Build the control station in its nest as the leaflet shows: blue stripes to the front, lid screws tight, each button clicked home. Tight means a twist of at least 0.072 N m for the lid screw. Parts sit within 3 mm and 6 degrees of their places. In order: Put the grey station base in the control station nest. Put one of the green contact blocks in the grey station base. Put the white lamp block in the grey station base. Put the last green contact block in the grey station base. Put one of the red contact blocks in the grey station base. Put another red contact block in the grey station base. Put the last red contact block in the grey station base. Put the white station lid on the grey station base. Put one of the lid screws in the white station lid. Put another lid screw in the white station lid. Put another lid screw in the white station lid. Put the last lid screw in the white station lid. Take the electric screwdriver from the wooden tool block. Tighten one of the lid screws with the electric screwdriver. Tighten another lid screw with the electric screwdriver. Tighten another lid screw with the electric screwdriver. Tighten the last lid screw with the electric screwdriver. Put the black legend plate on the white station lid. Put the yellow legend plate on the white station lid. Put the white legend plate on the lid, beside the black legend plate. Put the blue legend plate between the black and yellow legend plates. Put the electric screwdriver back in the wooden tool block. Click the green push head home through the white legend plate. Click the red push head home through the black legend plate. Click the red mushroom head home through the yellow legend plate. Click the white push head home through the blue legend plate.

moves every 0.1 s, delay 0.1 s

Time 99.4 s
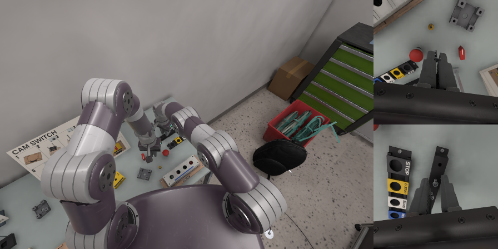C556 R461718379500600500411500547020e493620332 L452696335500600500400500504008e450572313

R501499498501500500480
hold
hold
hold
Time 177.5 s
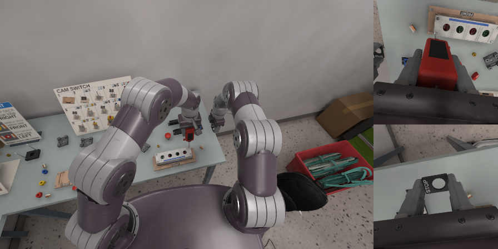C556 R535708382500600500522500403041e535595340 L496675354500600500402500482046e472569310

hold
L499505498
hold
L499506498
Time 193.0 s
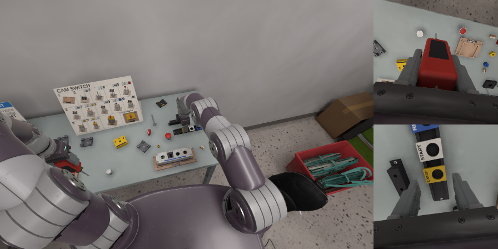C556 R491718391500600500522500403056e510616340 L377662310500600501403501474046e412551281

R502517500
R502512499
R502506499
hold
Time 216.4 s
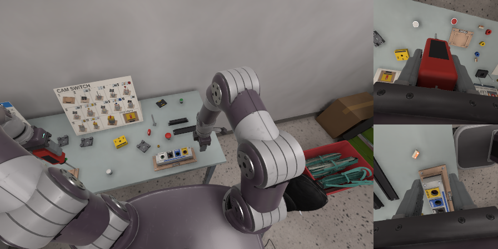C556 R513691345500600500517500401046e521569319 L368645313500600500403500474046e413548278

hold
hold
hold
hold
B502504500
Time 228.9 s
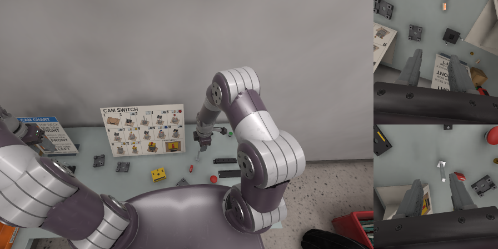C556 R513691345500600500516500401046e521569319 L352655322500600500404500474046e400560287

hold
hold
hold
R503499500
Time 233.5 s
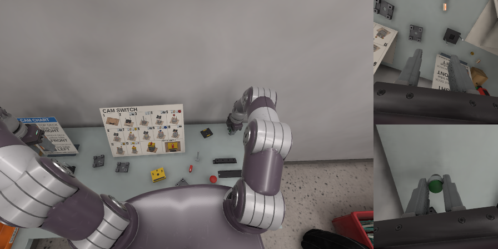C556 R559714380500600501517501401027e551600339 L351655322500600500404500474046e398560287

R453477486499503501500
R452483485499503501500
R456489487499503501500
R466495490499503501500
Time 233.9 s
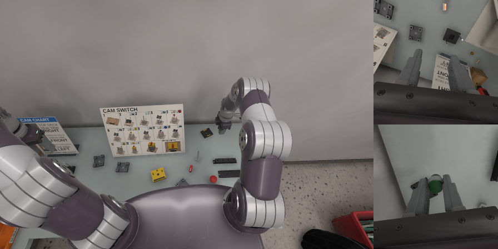C556 R541704375501600501512501401027e539588336 L352655322500600500404500474046e399560287

R477497493
R489498496
R497499498
hold
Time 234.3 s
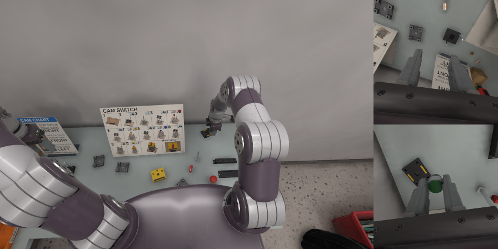C556 R530703372500600500509500400027e532586334 L352655322500600500404500474046e399560287

hold
hold
B495500500
B485499500
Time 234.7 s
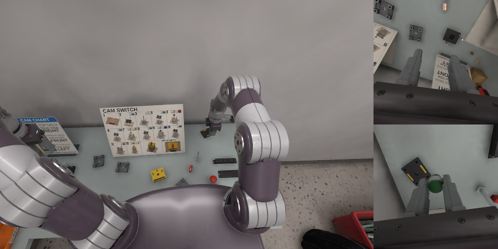C556 R530703372500600500509500400027e532586334 L352655322500600500404500474046e399560287

B474498500
B464497500
B454496501
B446496501
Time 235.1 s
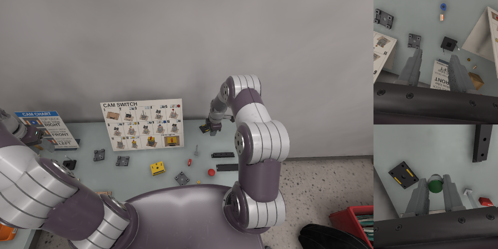C556 R530703371500600500509500400027e532586335 L352655320500600500404500474046e399559288

B441495501
B436495500
B433495500
B432495501
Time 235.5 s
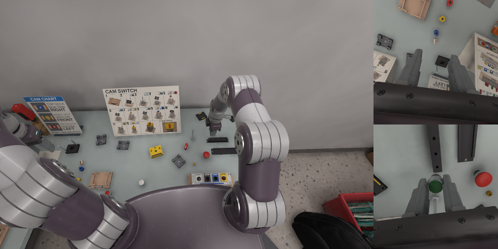C556 R530703371500600500509500400027e532586337 L352655321500600500404500474046e398559290

B433494501
B435495501
B439495501
B445496500
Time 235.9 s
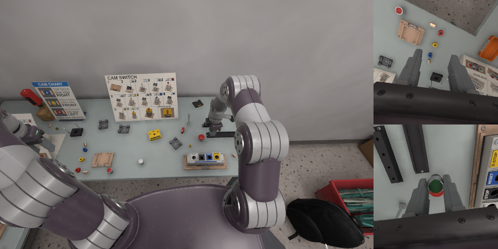C556 R530703372500600500509500400027e531586338 L351655322500600500404500474046e398560291

B452496500
B461497500
B471498501
B482499500
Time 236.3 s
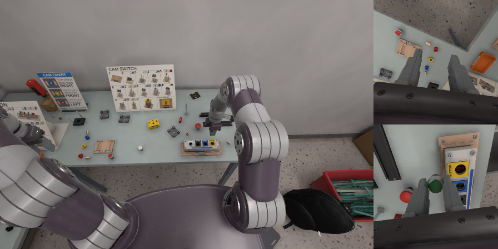C556 R530703373500600500509500400027e532586338 L351654322500600500404500474046e398560291

hold
hold
hold
hold
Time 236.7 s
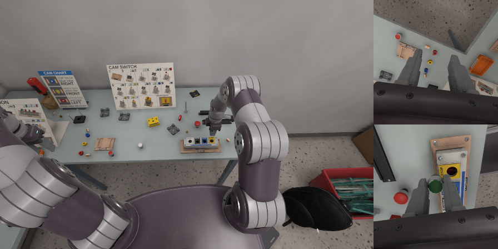C556 R530703372500600500509500400027e532586335 L352655322500600500404500474046e399560287

hold
hold
hold
hold
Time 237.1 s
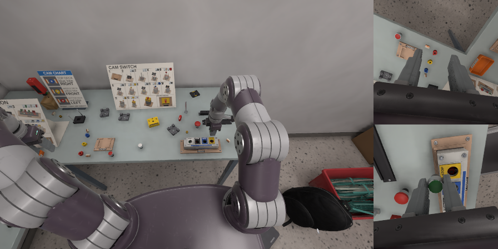C556 R530703372500600500509500400027e532586335 L352655322500600500404500474046e399560287

hold
hold
R489497495500501500500 L507506504
R475495491500502500500 L514514510
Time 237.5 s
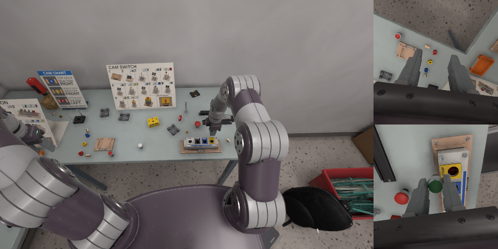C556 R529703372500600500509500400027e532586334 L352655322500600500404500474046e399560287

R462496487500503500500 L521524517
R454498485500503501500 L524530523
R453503486500503501500 L526534524
R457508487499503501500 L526536523
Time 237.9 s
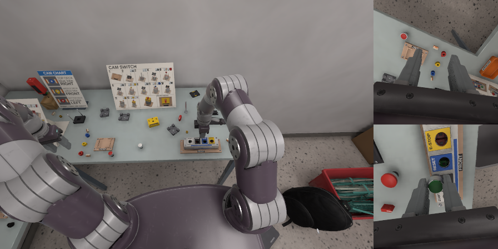C556 R512702367501600501505501400027e523584332 L361666330500600499404500474046e400564293

R468509489 L525537522
R479506493500501501500 L524538521
R490503496 L523539519
L522540518
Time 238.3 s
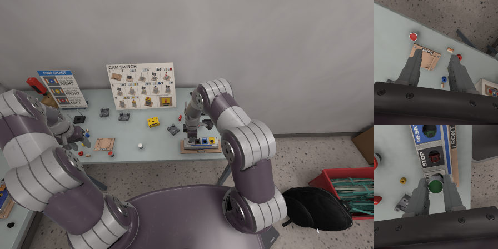C556 R500705363501600500502500400027e513587330 L371683340500600499404500474046e401573303

L521541518
L520542517501501500500
L518539516
L516534514
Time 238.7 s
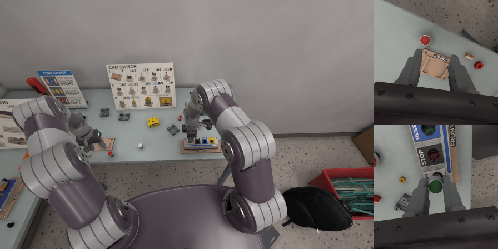C556 R500706363500600500502500400027e512587330 L379701347500600499403500474046e402586312

L513525510
L509516507
L505507503
hold
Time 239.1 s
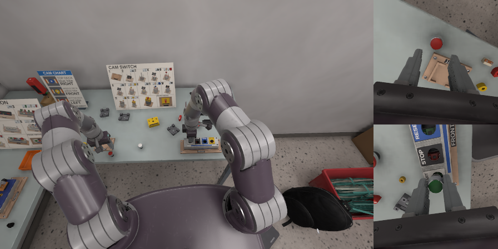C556 R500706363500600500502500400027e512587330 L384711351500600499403500474046e404596317

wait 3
R501499499
L500499499
hold
hold
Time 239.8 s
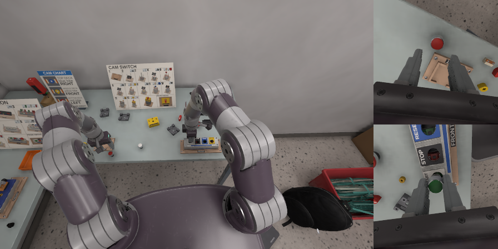C556 R500705363500600500502500400027e512587330 L383712351500600500403500474046e404597317

hold
L503506494
L505513489
L504516490
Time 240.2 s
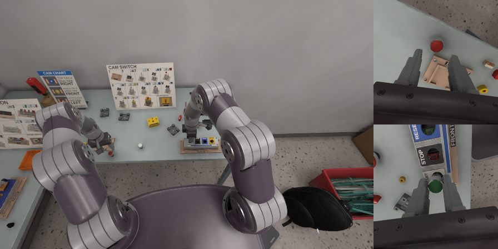C556 R500705363500600500502500400027e512587330 L384714350500600500403500474046e404597317

L502516494500500501500
L502515497
L502512499
L501507499
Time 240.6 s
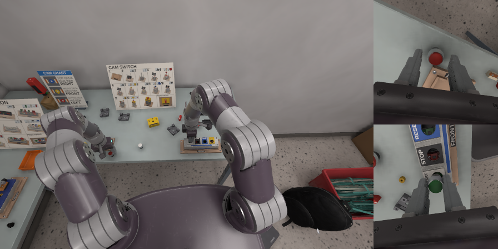C556 R500705363500600500502500400027e512587330 L385721348500600499403500474046e404602318

hold
hold
L501498499501500500460
L501499499501500500460
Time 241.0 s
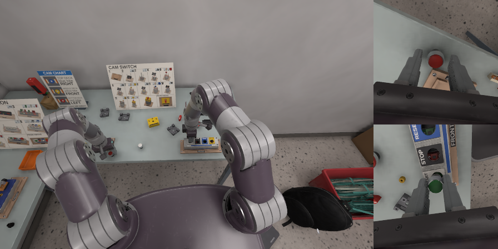C556 R500705363500600500502500400027e512587330 L384722348500600500403500474046e403604318

L501499499500500500462
hold
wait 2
R501500499
R500502498
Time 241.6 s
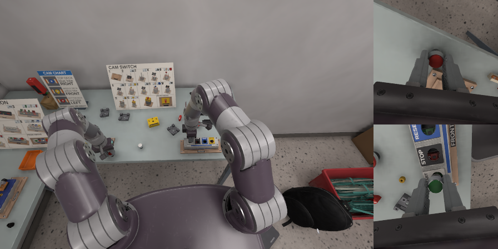C556 R500705363500600500502500400027e512587330 L384722348500600500403500474027e403604318

R499503497
R499504497
R500504498
R501504499
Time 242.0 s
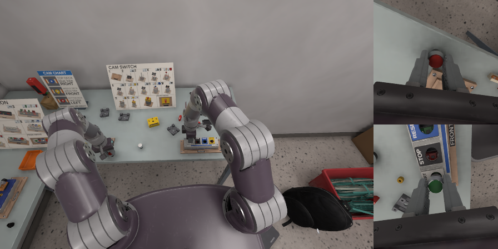C556 R499707362500600500502500400027e512588330 L384722348500600500403500474027e403604318

R501504499
R501505499
R501505499
R501504499
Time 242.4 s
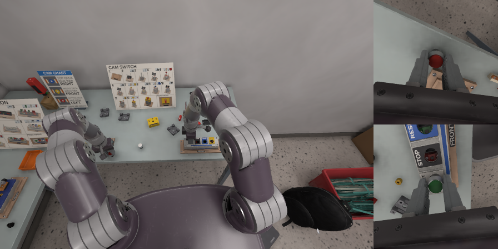C556 R499709362500600500502500400027e511590331 L384722348500600500403500474027e403604318

R501505499
R501506499
R501507499
R501506499
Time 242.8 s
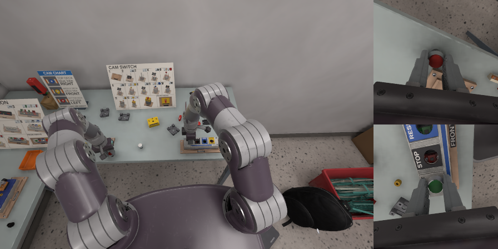C556 R499711362500600500502500400027e511592331 L384722348500600500403500474027e403604318

R501507499
R501509499
R501509499
hold
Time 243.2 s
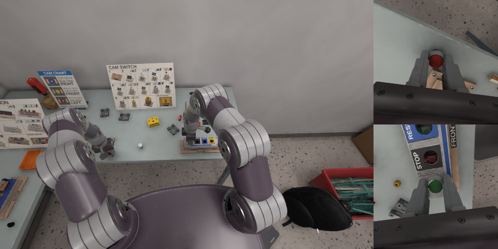C556 R499713363500600500502500400027e511593332 L384722348500600500403500474027e403604319

hold
R501502499
R501499499
hold
R501499499500500501513
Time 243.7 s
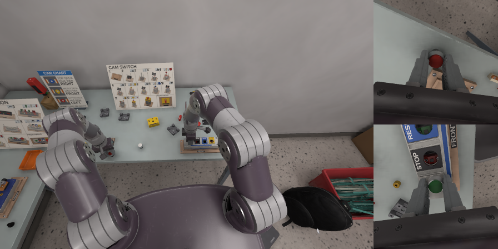C556 R499712362500600500502500400027e511593332 L384722348500600500403500474027e403604318

hold
R501499499500500500500
hold
R501498499 L501498499
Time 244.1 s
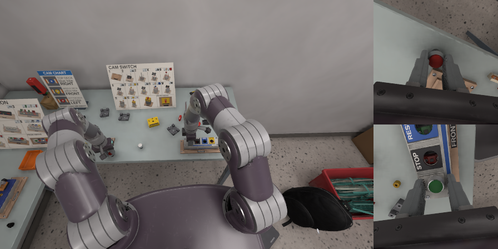C556 R499712362500600500502500400040e511593331 L384722348500600500403500474027e403604318

R501494499 L501495499
R501489499 L501490499
R501483499 L501483499
R503478500500500500514 L504478500500499500500
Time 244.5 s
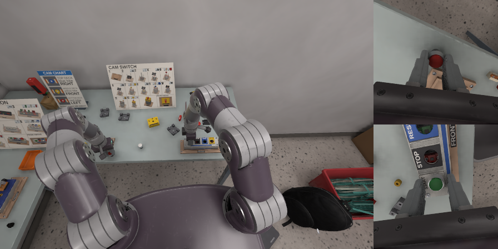C556 R499710362500600500502500400040e512591331 L385720348500600500403500474027e404602318

R509476512 L518477502500495500500
R516476525 L534478504500490500500
R521476535 L544478505500488500500
R524476539 L549478506500487499500
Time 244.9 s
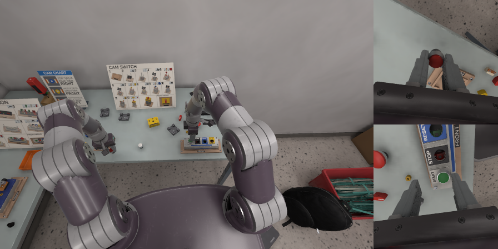C556 R503701368500600500502500400054e516585331 L392711349499600501406499467027e409593318

R525481541 L551479506499486499500
R525486542 L552481506499486499500
R524491541501501500500 L553484506500487499500
R522495537 L554487506500488499500
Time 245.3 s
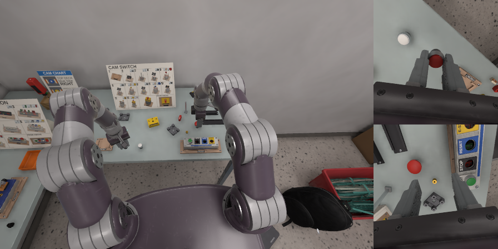C556 R512693385499600499502499400054e522587336 L412703352499600500414499449027e423584319

R517497528 L554491505500488499500
R511498518 L555494505500489499500
R505499508 L555498505500490499500
L555500505500491499500
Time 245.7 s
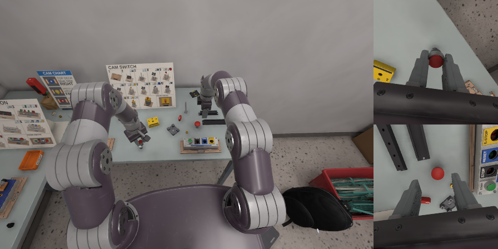C556 R519691398499600499501499400054e527594340 L434699354498600500424499435027e438580320

L555502505501492498500
L555503505501492498500
L555503506500492499500
L554502506500492499500
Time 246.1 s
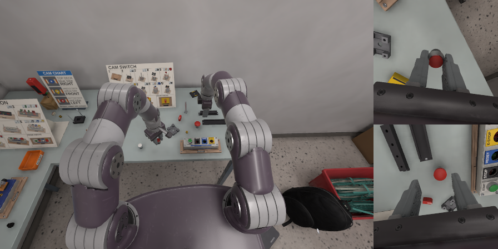C556 R519691399499600500501500400054e527595341 L458699357499600500433499426027e453582321

L554502505500492499500
L555503505500492499500
L555503505500492499500
L554502506501492499500
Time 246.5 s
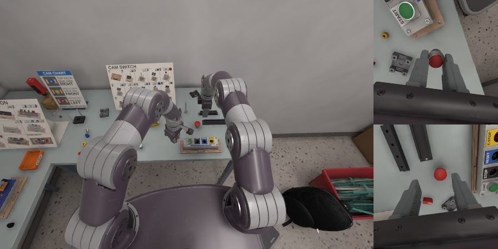C556 R519691399499600500501500400054e527595341 L480701359499600499442498418027e467587321

L551502505501493499500
L546503504501494499500
L535502503500495499500
L523501502500497499500
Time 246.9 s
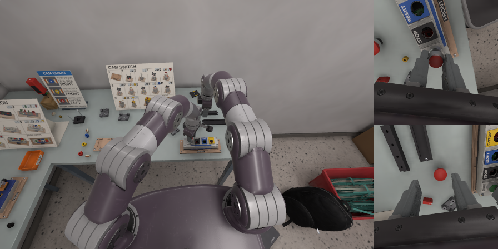C556 R519691399499600500501500400054e527595341 L502702362499600499451499413027e478594320

L512500501501498499500
hold
hold
hold
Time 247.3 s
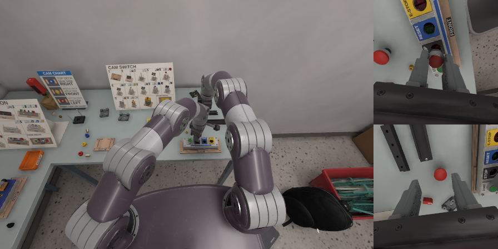C556 R519691399499600500501500400054e526595341 L508702362499600500454500411027e482597319

hold
hold
R498499499 L498500499
hold
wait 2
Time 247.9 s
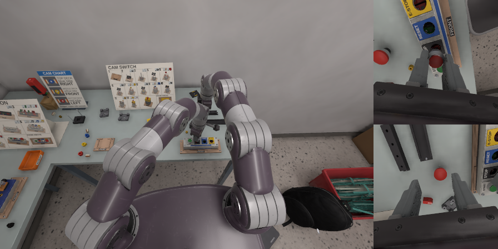C556 R519691399499600500501500400054e526595341 L508703363499600500454500411027e482597319

hold
L499501498
L499503498
L499505499
L499505499
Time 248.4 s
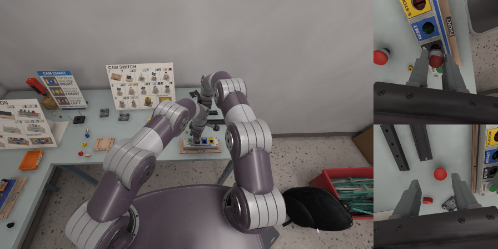C556 R519691399499600500501500400054e526595341 L508704362499600500454500411027e482598319

L500504499
L500504499
L499505499
L499505499
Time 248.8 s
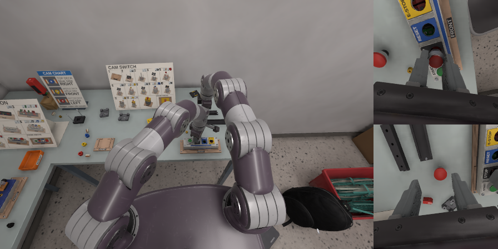C556 R519691399499600500501500400054e526595341 L508706362499600500454500411027e482600320

L499504499
L499504499
L499505498
L499505498
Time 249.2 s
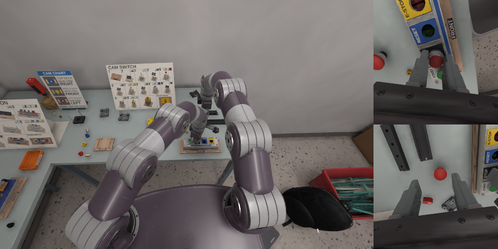C556 R519691399499600500501500400054e526595341 L508709363499600500454500411027e482602320

L499506499
L499507499
L499506499
L499507498
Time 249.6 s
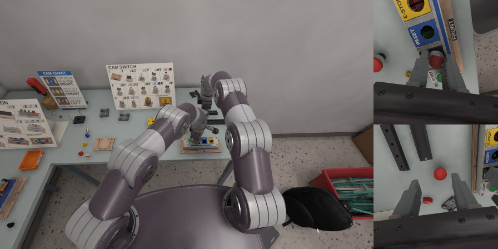C556 R519691399499600500501500400054e526595341 L508711363499600500454500411027e482604321

L499509498
L499510498
hold
hold
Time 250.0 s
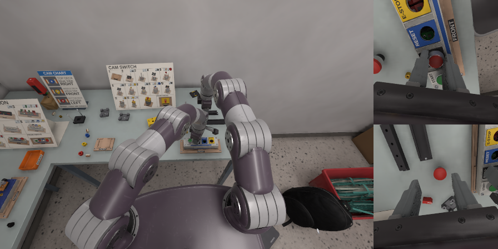C556 R519691399499600500501500400054e527595342 L508712363499600500454500411026e483606321

L499502498
L499499498
L499498498
R499498498 L499498498500500500514
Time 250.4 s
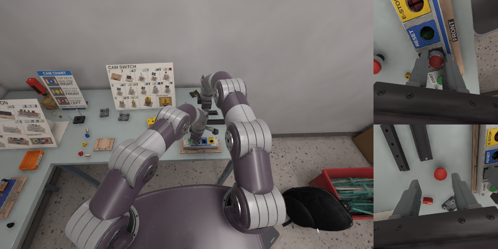C556 R519691399499600500501500400054e526595341 L508712362499600500454500411027e482605320

hold
hold
hold
hold
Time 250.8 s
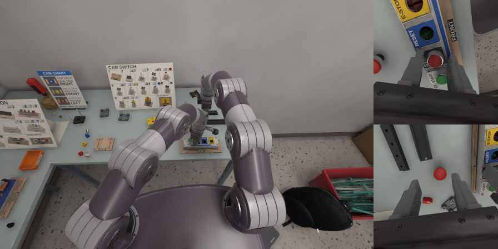C556 R519691399499600500501500400054e526595341 L508712362499600500454500411041e482605320

L499495500
R498500498 L499489499
R492508497 L499482498
R485519497 L496478498
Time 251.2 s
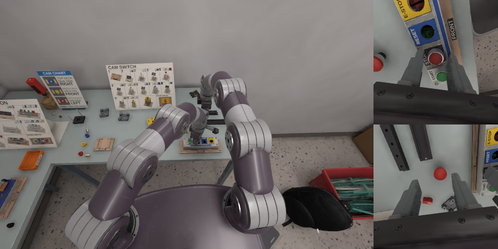C556 R518692399499600500501500400054e526595341 L508709362499600500454500411041e482603320

R480530497 L479482499
R479535497 L461488499499500500506
R483530497 L449491498
R489519498 L444492498
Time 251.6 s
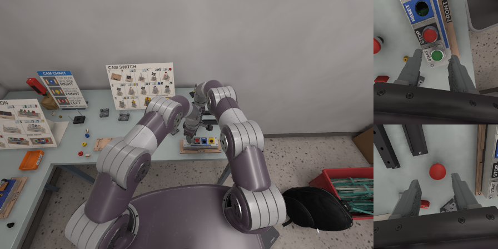C556 R511705398500600499501499400054e522605342 L497702362500600500454500411047e477594320

R495509498 L442493498
L442496497
L442501497
L442505498
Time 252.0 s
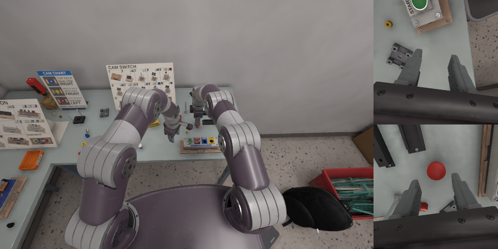C556 R509709397499600500501500400054e521609343 L473700362500600500454500411047e463587322

L442508498
L442511497
L443513498
L444514498
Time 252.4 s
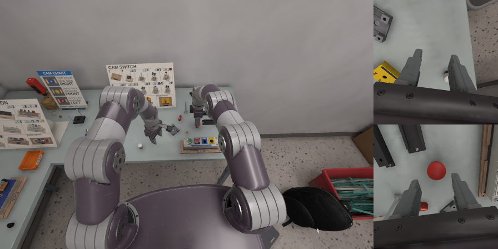C556 R509709397499600500501500400054e521609342 L449704361500600499454499411047e449587324

L446514498
L450513498
L462511498
L475507499
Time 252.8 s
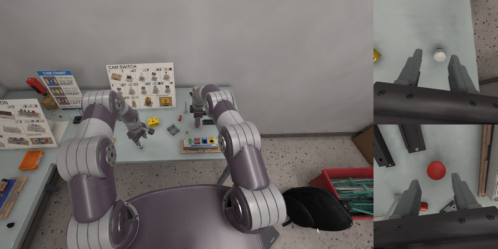C556 R509709397499600500501500400054e521609342 L428710361500600499454499411047e434592326

L488503499
L496500499
hold
hold
